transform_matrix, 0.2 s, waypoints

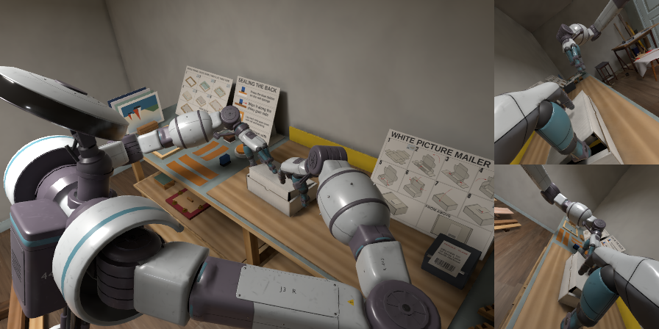R 637 -104 198, 12 14 -98, 20 97 16, 68, tips 21 -2 153, 22 118 154, 9 54 93. L 730 136 124, 1 -37 -93, -2 93 -37, 58, tips 22 -10 156, 21 -122 155, 9 -54 93. Base. Camera -41 -705 938, 52 64 -57, 73 -68 -9
right matrix: -0.972 0.202 0.121 0.637 0.219 0.966 0.141 -0.104 -0.088 0.164 -0.983 0.198; gripper: 0.068; thumb: 0.021 -0.002 0.153; index: 0.022 0.118 0.154; middle: 0.009 0.054 0.093
left matrix: -1.000 -0.018 0.013 0.730 -0.022 0.929 -0.370 0.136 -0.005 -0.370 -0.929 0.124; gripper: 0.058; thumb: 0.022 -0.010 0.156; index: 0.021 -0.122 0.155; middle: 0.009 -0.054 0.093
base: 0.000 0.000 0.000

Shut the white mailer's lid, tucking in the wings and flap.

right matrix: -0.972 0.202 0.120 0.637 0.219 0.966 0.141 -0.104 -0.088 0.163 -0.983 0.198; thumb: 0.021 -0.003 0.153; index: 0.021 0.118 0.154
left matrix: -1.000 -0.017 0.010 0.730 -0.019 0.938 -0.346 0.139 -0.004 -0.346 -0.938 0.122; gripper: 0.087; thumb: 0.021 0.021 0.150
